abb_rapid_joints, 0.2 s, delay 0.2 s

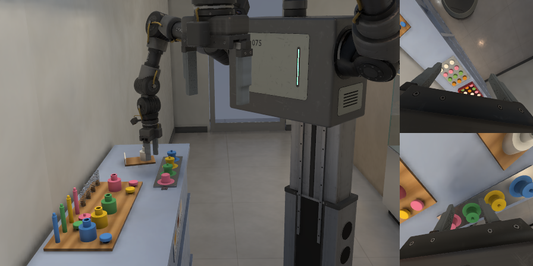R joints 29 104 -101 107 -19 -4 -30, 109 -649 87, 0 0 -100, -88 -48 0, 57. L joints 137 15 -134 78 -74 50 142, 576 235 524, 0 0 -100, 0 100 0, 110. Torso joints 905. Base. Camera 1052 740 657, -63 -73 -28, -75 66 -3
T_ROB_R: MoveAbsJ [29.1,104.4,-100.6,107.1,-18.8,-3.9,-30.2], vmax, fine, tool0;
T_ROB_R: g_MoveTo 56.8;
T_ROB_L: MoveAbsJ [137.3,14.6,-133.5,77.7,-74.3,49.9,142.1], vmax, fine, tool0;
T_ROB_L: g_MoveTo 110.0;
Set_torso [905.1];
Set_base [0.0,0.0,0.0];

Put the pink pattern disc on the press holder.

T_ROB_R: MoveAbsJ [34.0,95.1,-81.5,110.1,-43.4,-10.7,-23.0], vmax, fine, tool0;
T_ROB_L: MoveAbsJ [137.3,14.5,-133.6,77.6,-74.3,50.0,142.0], vmax, fine, tool0;
Set_base [-0.1,0.0,0.0];
